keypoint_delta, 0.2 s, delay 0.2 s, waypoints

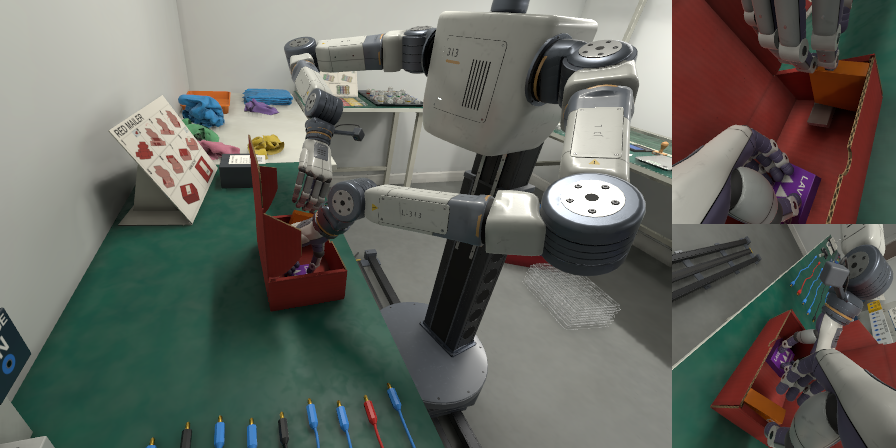R -42 380 720, -33 94 -4, 25 4 -97, 33, tips 15 23 124, 21 71 125, 4 71 125, -13 71 122, -27 74 109. L -43 459 575, -1 100 0, 92 1 -39, 21, tips 15 -28 124, 21 -64 125, 4 -65 125, -12 -65 121, -28 -67 109. Base. Camera 496, 3 52 85, 100 -6 0

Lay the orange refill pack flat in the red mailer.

R479529490499499494498499503t500500500i500500500m500499500r500500500 L503515497510500495492500503t498508502i500500500m500500500l500500500 B500500500
